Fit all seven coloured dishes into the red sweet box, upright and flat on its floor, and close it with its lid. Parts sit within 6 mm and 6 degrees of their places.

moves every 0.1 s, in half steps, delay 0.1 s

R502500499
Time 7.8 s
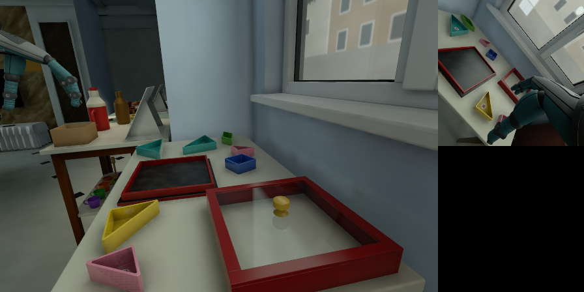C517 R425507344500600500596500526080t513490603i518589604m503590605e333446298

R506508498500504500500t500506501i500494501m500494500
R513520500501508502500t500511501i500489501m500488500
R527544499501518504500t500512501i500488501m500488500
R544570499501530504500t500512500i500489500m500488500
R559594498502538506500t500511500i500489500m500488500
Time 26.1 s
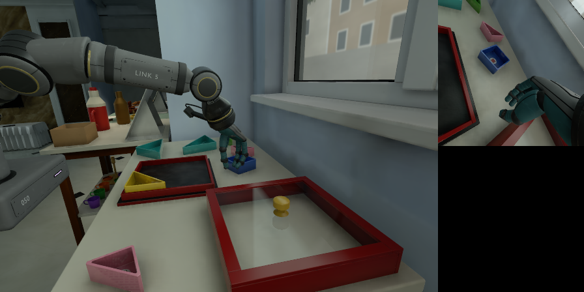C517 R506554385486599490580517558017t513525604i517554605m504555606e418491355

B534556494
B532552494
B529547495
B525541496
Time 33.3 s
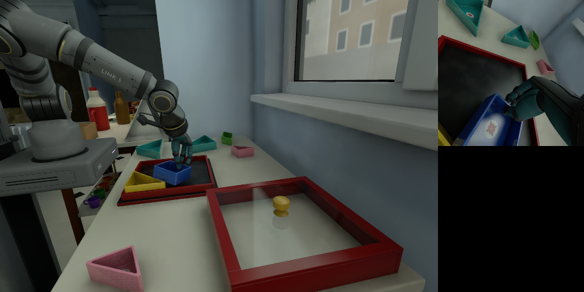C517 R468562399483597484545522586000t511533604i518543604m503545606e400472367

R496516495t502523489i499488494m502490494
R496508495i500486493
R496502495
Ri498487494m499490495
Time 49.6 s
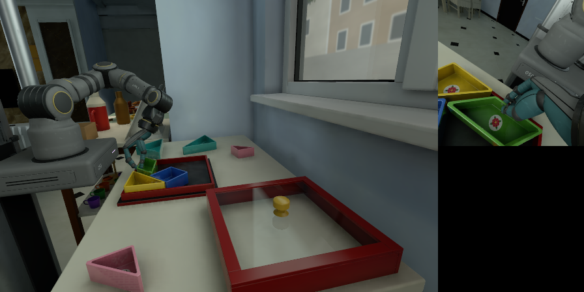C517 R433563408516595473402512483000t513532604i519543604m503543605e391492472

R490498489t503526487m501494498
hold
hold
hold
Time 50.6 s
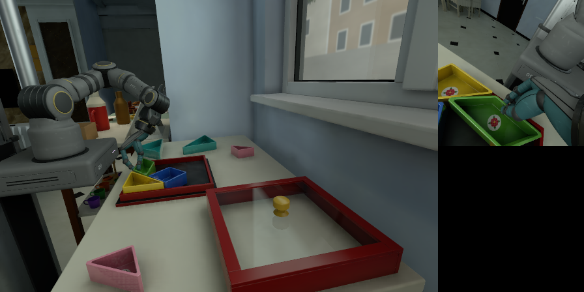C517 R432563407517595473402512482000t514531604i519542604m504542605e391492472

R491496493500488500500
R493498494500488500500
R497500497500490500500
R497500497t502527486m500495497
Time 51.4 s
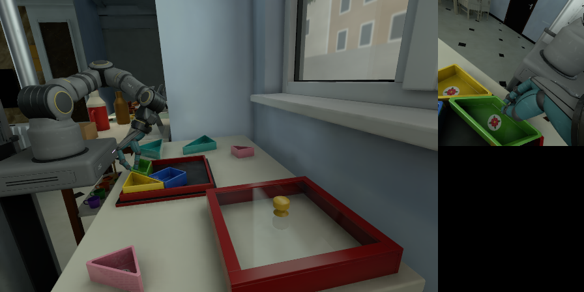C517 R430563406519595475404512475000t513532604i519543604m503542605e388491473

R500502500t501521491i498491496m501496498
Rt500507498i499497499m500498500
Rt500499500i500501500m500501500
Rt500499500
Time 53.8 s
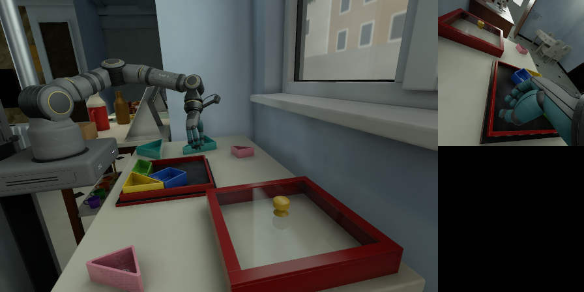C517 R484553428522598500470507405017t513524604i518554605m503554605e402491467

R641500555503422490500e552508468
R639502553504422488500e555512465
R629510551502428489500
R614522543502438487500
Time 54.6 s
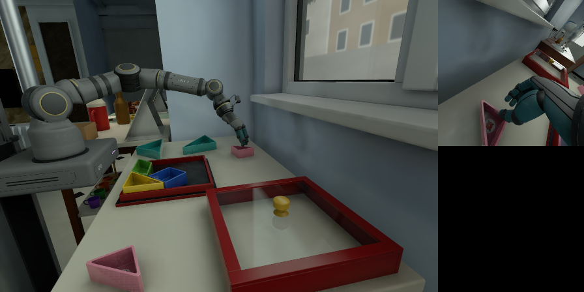C517 R519558443524595518536508407017t513524604i518554605m503554605e418496458

hold
hold
hold
R500506500
R500516500502500499500
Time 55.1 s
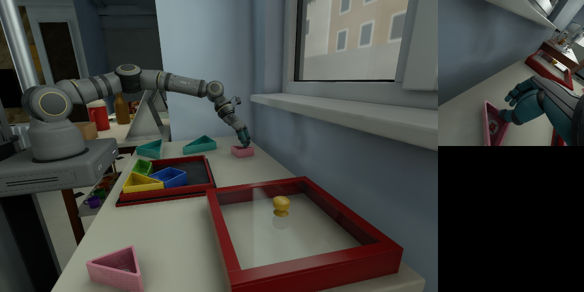C517 R520558444525595518538508408017t513524604i518554605m503554605e419497457

R498532501
R499542498t500503500i500498500m500498500
R499542498t500505500i500496500m500495500
R499534498i500496500
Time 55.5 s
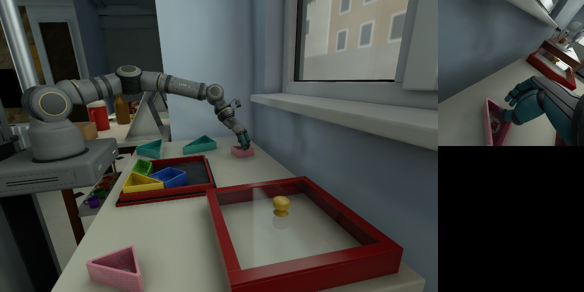C517 R520562444525595519538508408016t513525604i518554605m503554605e419499457

R500520500t500504500i500495500m500495500
Rt500504500i500495500m500495500
Rt499504500i500495500m500495500
Rt499500500i500495500m500495500
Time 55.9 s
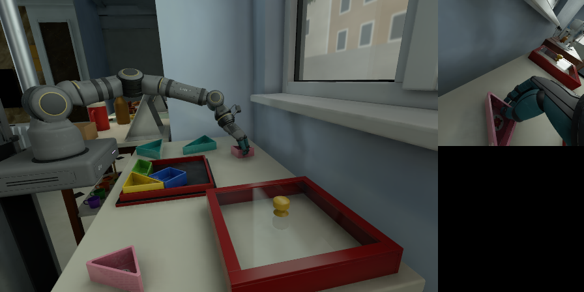C517 R520567444525595519538508408005t513530605i518548605m503548605e419501458

Rt500501500i500496500m500497500
Rt501507498i500497499m500499499
R499494496500498500500t501514495i499494497m500498498
R494484496498494501500t502518493i499492495m500496497
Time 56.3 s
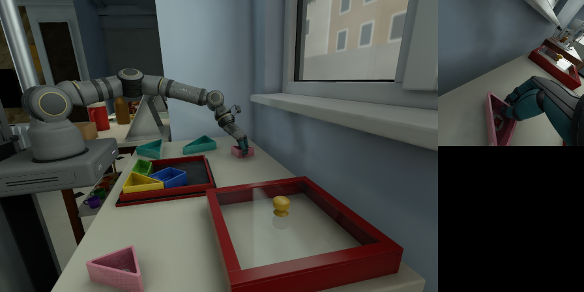C517 R520567444525595519538508408001t513531605i518544606m503545606e419501458

R483458489496484501500t501516493
R466430483492468503500t502516494i499490496m501494497
R450414474489452504500
R434416467485438506500t502515494
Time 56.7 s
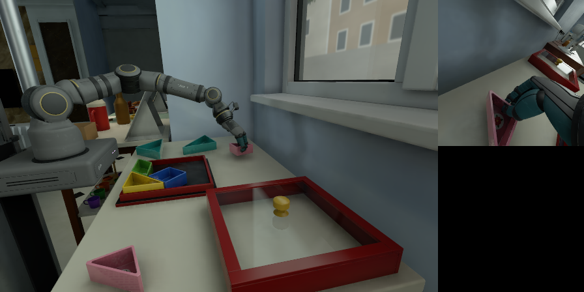C517 R518562443523595519544507411000t513533604i517545605m503545605e417496459

R424436462485430506500
R421462459485426506500
R419484459488424507500
R420496461488422509500
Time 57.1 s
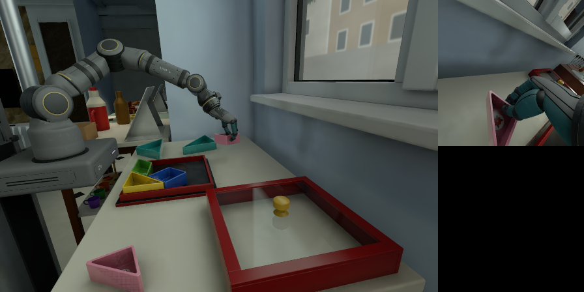C517 R506551437514597518573502432000t513533604i516545605m504545605e407475454

R420500461490422508500
R420498463492422507500
R422494462496424506500e478436340
R427492463498424507500e474454358
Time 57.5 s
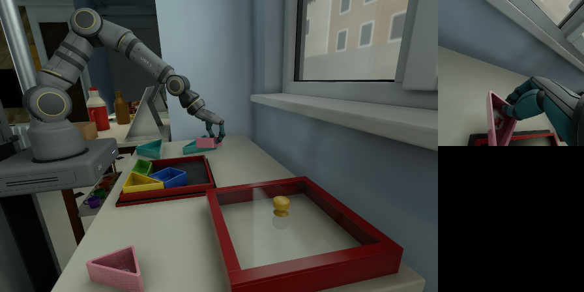C517 R493551431503599516595503468000t513533604i516545605m504545605e403458433

R429490462500426506500
R429492462503424508500
R427494463505424507500
R427496463507422508500
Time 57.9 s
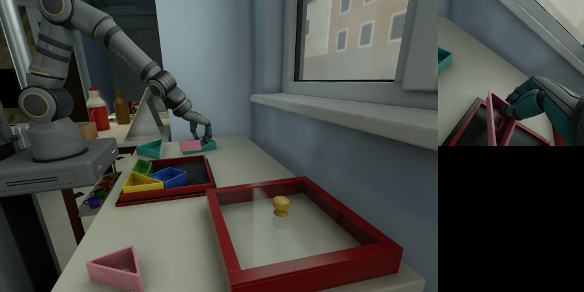C517 R480550425493599513600506508000t513533604i516545605m504545605e399451413

R425498464510422509500
R424500462512422510500
R424502462515424512500
R424508462516428513500
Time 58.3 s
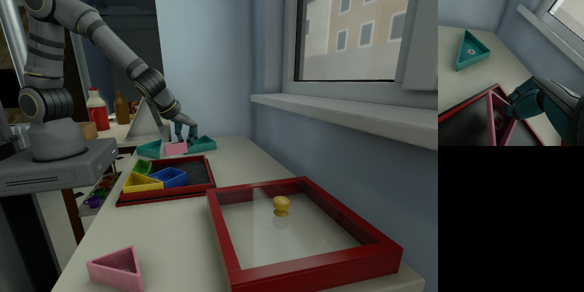C517 R468550419484598511587509549000t513533604i516545605m504545605e396450406

R432512465515436512500
R447514472512450510500t501515494m500495498
R465512481512464509500
R481508490507480506500
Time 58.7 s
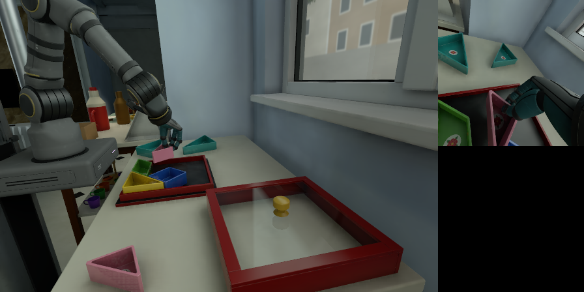C517 R457552414475596510563508577000t513533604i516545605m504545605e399452402

hold
hold
hold
hold
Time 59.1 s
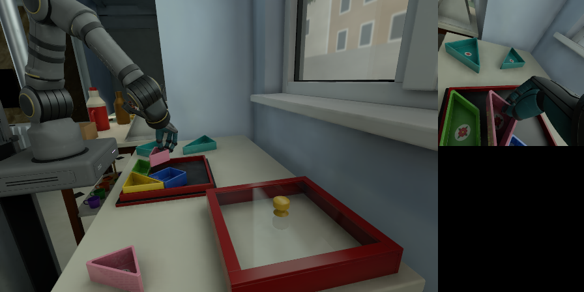C517 R454553412471595510556508583000t513533604i516545605m503545605e401453401

hold
hold
R503500501
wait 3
R500500500500498500500
R500502500501496502500
R500510500501494502500
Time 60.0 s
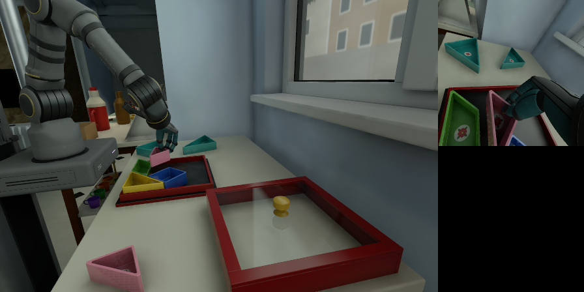C517 R454553413471595510556508583000t513533604i516545605m503545605e401453400

R501520502501492502500
R501532502
R500538500
R502542499t500515494
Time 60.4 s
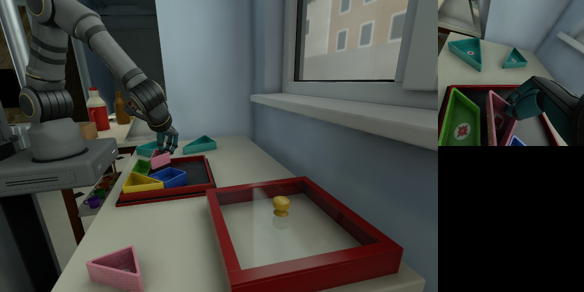C517 R454555413470595510552508585000t513533604i516545605m503545605e404455400

R501542497
R501538496
R499530492
R497518486
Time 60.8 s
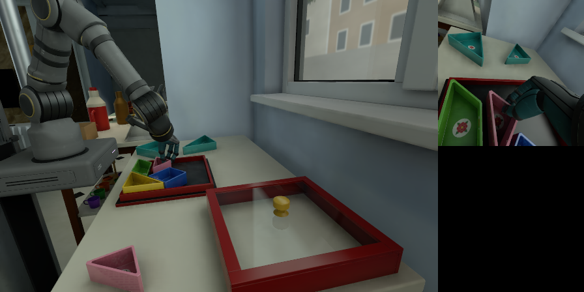C517 R454562413470595510552508585000t512533604i516545605m503545605e408458397

R495508481
R495502476
R495500474
R496500478
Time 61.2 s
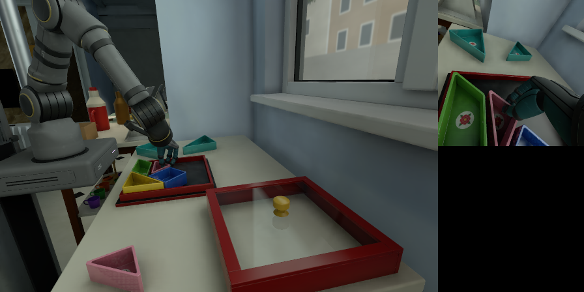C517 R454564410470595510552508585000t512533604i516545605m503545605e409459396

R496500482
hold
hold
hold
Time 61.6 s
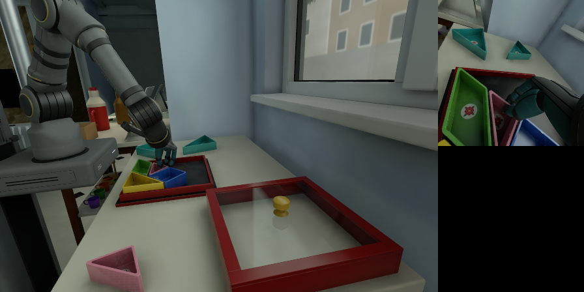C517 R453564407470595510552508585000t512533604i516545605m503545605e408459395

hold
R502502499t500507498i500494498m500497499
Rt500499500i500499500m500499500
Ri500501500m500501500
Rt500499500i500502500m500502500
R499500498t500499500i500502500m500503500
R500496500t500498500i500503500m500503500
R500486500t500495500i500505500m500506500
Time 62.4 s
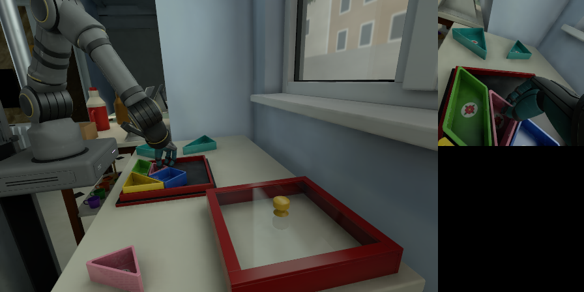C517 R453565407470595510552508585004t512531604i516547606m503548605e409459395

R501472502t500498500i501502500m500502500
R503452508501494497500t500496500i501505500m500504500
R502440518502488495500m500503500
R510446543505472490500
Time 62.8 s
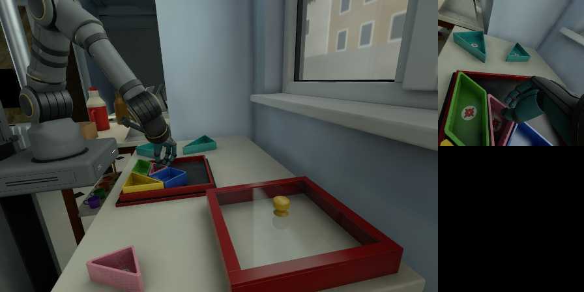C517 R453560407471595509551507586012t512527604i517552605m503552605e407457396

R514462572507456485500
R519480598509440478500
R522490611510430475500
R522496618507424474500
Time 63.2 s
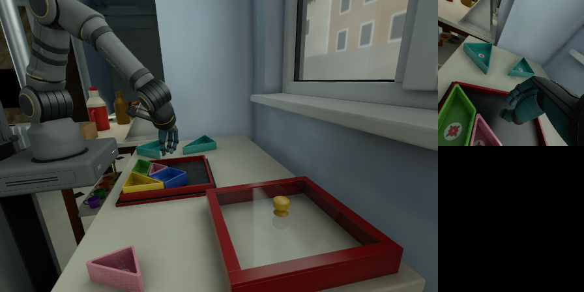C517 R455554418477597506529501596016t512525604i517554605m503554605e405455400

R523498621506422475500
R523500621503420473500
R524500623501422474500
R523500621499422475500
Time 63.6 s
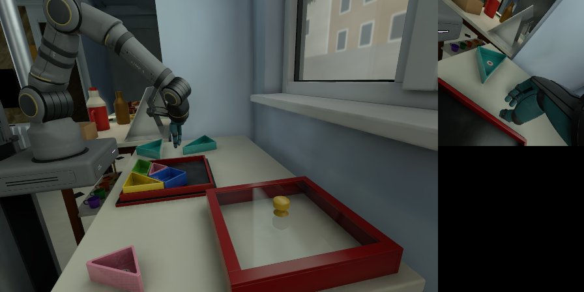C517 R459554438490599502486497599016t512525604i517554605m503554605e410458403

R523498621495422476500e543530559
R523498621492420477500
R524498623490420478500
R521500622488420479500
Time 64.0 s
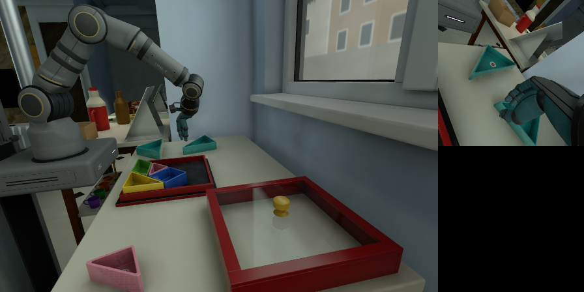C517 R463554457503600497445504583016t512525604i517554605m503554605e417463412

R523502620486422480500
R520510612485428482500
R519520599484436485500
R514526574487454488500
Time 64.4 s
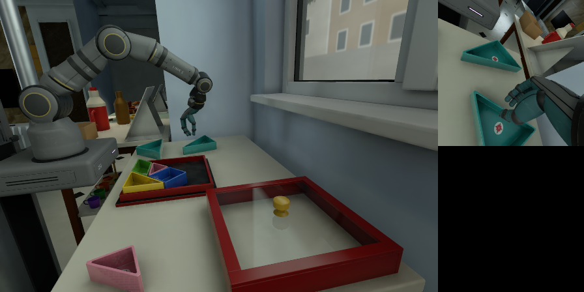C517 R467555476515599494416516552016t512525604i517554605m503554605e424472425

R508528546490470491500
hold
R500510506
hold
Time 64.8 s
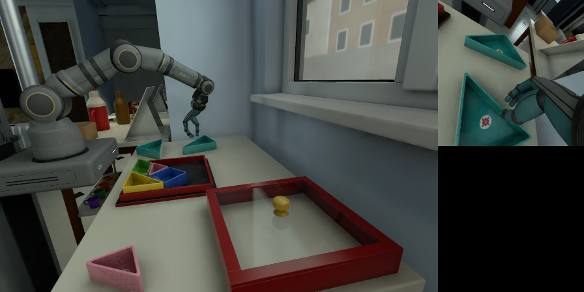C517 R469558484521597491410523536016t512525604i517554605m503554605e427481435

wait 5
R501498497
hold
hold
R499504498
R497512499501500502500
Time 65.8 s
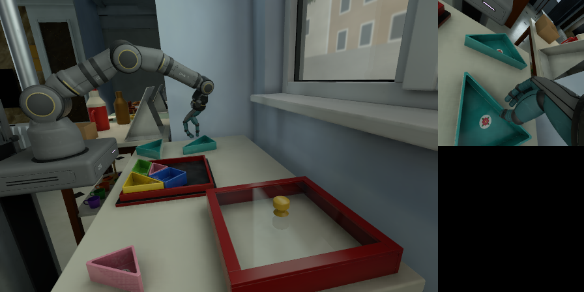C517 R469559484521597491410523536016t512525604i517554605m503554605e427481435

R497526499
R497536499t500503500i500497500m500497500
R497536499t500506500i500494500m500494500
R499528498
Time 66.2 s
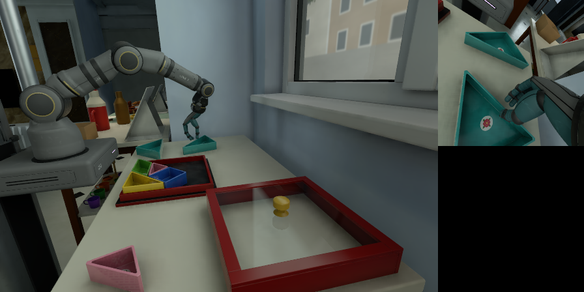C517 R469562484520598491409522536015t512526604i517554606m503554606e427482435

R499516498t500505500i500494500m500494500
Rt500501500i500494500m500494500
Rt500499500i500494500m500494500
Rt501504499i500498499m500499499
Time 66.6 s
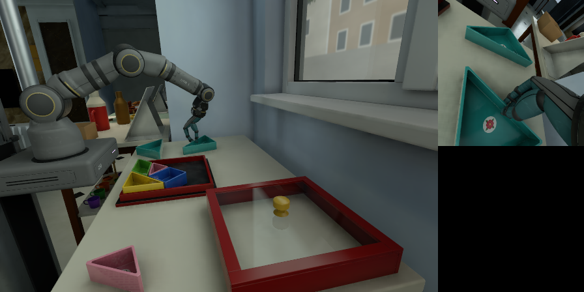C517 R468566484520598491409522536003t512530605i517547606m503546606e428484435

Rt501509497i500497497
Rt501513496i500495497m501499498
R499492498m501498498
R499480498i499493497m500496498
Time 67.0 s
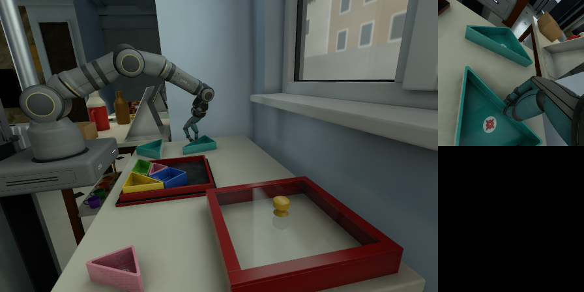C517 R468566484520598492409522536001t513532604i518545605m503546605e428484435

R498456488500506500500
R493430470500518500500
R487416441498534501500
R480422409496552501500
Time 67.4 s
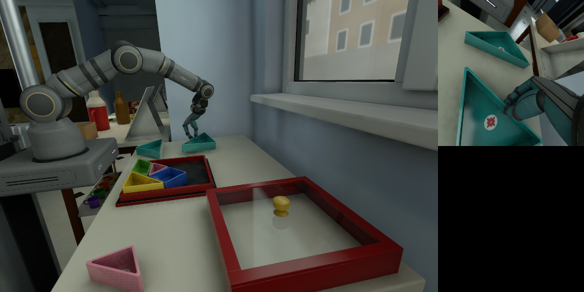C517 R468561482520598491410522539001t512532604i517545605m503546605e427480434

R474444384492566501500
R471470370491574499500
R469486364488578496500
R469496362487580494500
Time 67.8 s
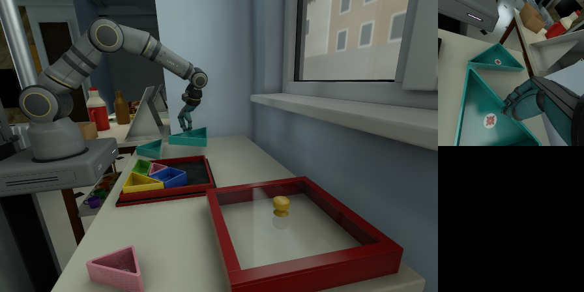C517 R465551466516597483427524564001t513532604i517545605m503545605e418465423

R469498364486578492500
R469502369486576490500
R473502386488566490500
R478504412488550491500
